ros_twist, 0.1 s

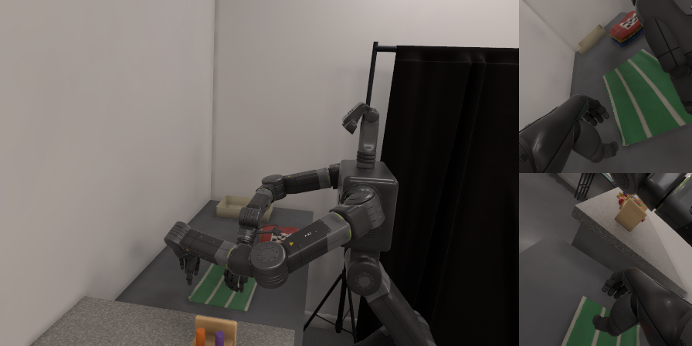R 375 211 88, 0 0 -100, 11 99 0, 45, tips 15 17 124, 21 77 125, 4 77 125, -13 77 122, -28 80 109. L 554 208 86, 0 0 -100, -10 99 0, 45, tips 15 -17 124, 21 -77 126, 4 -77 125, -12 -77 122, -28 -79 109. Base. Camera 177 1270 760, 15 -96 -26, -98 -17 6

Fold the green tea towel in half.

right_twist: {linear: {x: -0.008, y: 0.005, z: 0.002}, angular: {x: 0.00, y: 0.00, z: 0.00}}
right_gripper: {position: 0.045}
right_thumb: {thumb_x: 0.000, thumb_y: 0.000, thumb_z: 0.000}
right_index: {index_x: 0.000, index_y: 0.000, index_z: 0.000}
right_middle: {middle_x: 0.000, middle_y: 0.000, middle_z: 0.000}
right_ring: {ring_x: 0.000, ring_y: 0.000, ring_z: 0.000}
right_little: {little_x: 0.000, little_y: 0.000, little_z: 0.000}
left_twist: {linear: {x: -0.008, y: 0.005, z: 0.004}, angular: {x: 0.00, y: 0.00, z: 0.00}}
left_gripper: {position: 0.045}
left_thumb: {thumb_x: 0.000, thumb_y: 0.000, thumb_z: 0.000}
left_index: {index_x: 0.000, index_y: 0.000, index_z: 0.000}
left_middle: {middle_x: 0.000, middle_y: 0.000, middle_z: 0.000}
left_ring: {ring_x: 0.000, ring_y: 0.000, ring_z: 0.000}
left_little: {little_x: 0.000, little_y: 0.000, little_z: 0.000}
cmd_vel: {linear: {x: 0.000, y: 0.000}, angular: {z: 0.00}}
